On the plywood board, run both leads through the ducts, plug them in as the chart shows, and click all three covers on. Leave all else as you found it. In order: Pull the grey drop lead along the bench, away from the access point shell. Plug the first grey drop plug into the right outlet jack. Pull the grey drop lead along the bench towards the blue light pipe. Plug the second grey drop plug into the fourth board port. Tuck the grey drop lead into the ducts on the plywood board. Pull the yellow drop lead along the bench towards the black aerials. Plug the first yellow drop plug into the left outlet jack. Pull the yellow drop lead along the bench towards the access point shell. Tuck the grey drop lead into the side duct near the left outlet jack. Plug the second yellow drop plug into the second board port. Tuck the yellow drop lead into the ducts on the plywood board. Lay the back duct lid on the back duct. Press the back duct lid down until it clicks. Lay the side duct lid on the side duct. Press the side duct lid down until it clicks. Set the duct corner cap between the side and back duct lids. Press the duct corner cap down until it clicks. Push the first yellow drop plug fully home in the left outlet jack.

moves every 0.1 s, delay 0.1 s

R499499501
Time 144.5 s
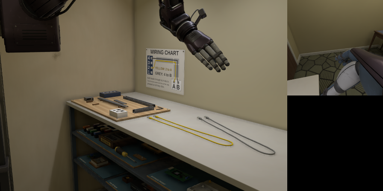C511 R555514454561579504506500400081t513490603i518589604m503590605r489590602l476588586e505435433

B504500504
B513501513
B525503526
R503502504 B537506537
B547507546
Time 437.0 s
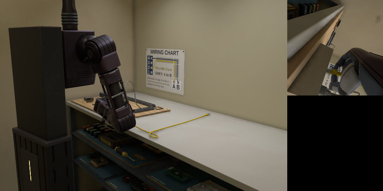C511 R467589641575524562440485579002t511528591i516547592m506538553r491537547l481535543e480581538

R500500501497513503500t505517490i503483489r500500499e482501510
R500500501498513502500m500500501l501500500
R500500501498511502500
R500500501498502502500r500500501
R500500500499493502500
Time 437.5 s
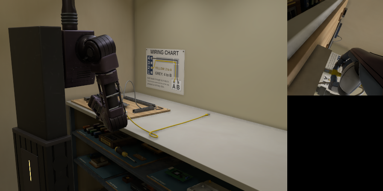C511 R467589641584532544458487590003t512527592i516546593m506538552r491537546l481536542e472582542

R501500499499488502500
R501500500499487502500
R500500500500489502500
R500500501501492503500
R500501502500501505500
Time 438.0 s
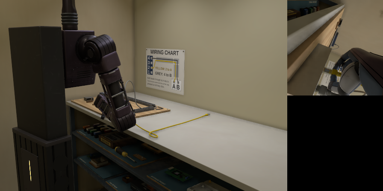C511 R467589641573535559442486580003t513527591i516547593m506538552r491537547l481536542e481580539

R500501502500509506500
R500501502499511504500
R500500502499509502500t505521488i504481486
R500500501499502501500
R500501500499496500500t504519490i503484489
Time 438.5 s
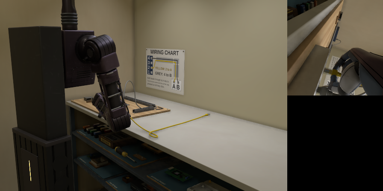C511 R468590642577541549453483587003t512527591i516546593m506538552r491537547l481536542e476581541

R500501501499495499500t505520489i504483488
R500502501t504519490i503484489
R500502501
R500502501499500499500
Rt505521488i504481486
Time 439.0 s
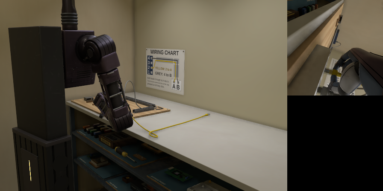C511 R468590642574541553449485585003t512527591i516546593m506538552r491537547l481536542e478581540

Rt506524485i505479483
Rt506526482i505477480
Rt507529480i506475478
Rt508531475i507473473
R499502502496501498500
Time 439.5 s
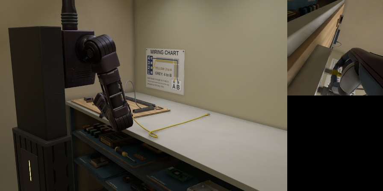C511 R468590642575541552449486585002t512527591i516546593m506538552r491537547l481536542e478581541

R499502502493501496500
R499504503495500496500
R499505502498499498500
hold
hold
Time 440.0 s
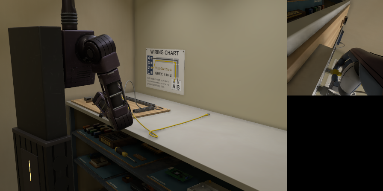C511 R468591642577541549449493585002t511529591i516548592m506538552r491537547l481536542e478580543

hold
R500505502
R500505501
hold
hold
R500505501
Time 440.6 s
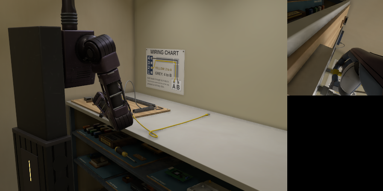C511 R468591642577541550448493585001t510529591i515548592m506538552r491537547l481536542e478580543

hold
R501505501
hold
hold
R501505501
